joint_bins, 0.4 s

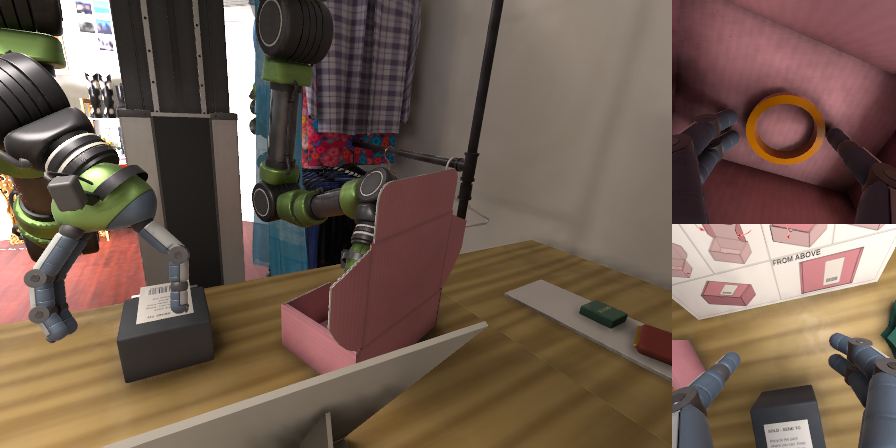R joints -11 -5 140 36 -98 117, 441 -90 970, 38 3 -92, -9 -99 -7, 89, tips 0 -54 146, 12 53 147, -12 53 147. L joints 18 -17 127 38 -94 117, 374 245 819, 0 0 -100, 59 -81 0, 89, tips 0 52 145, 12 -54 146, -12 -53 146. Torso joints 588. Base. Camera 800 -24 1174, -85 42 -32, 43 90 4

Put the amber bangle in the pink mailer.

128 128 128 128 128 128 182 128 128 128 128 128 128 128 128 128 128 132 145 129 111 141 173 128 128 128 128 130 128 128 129 129 128 128 128 128
